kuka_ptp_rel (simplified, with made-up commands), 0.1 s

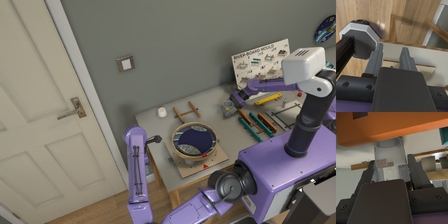R joints 98 41 59 80 -9 -48 109, 597 -105 864, 11 76 -64, -99 14 -1, 58. L joints 130 107 74 122 -22 -154 171, 331 470 1006, 0 0 -100, 100 -2 0, 35. Torso joints 698. Base. Camera -248 507 1842, 70 -21 -69, -37 -92 -10

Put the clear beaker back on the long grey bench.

R: PTP_REL {A1 -0.03, A2 -0.20, A3 -0.10, A4 -0.27, A5 0.13, A6 -0.25, A7 0.16}
R: GRIP(55.0)
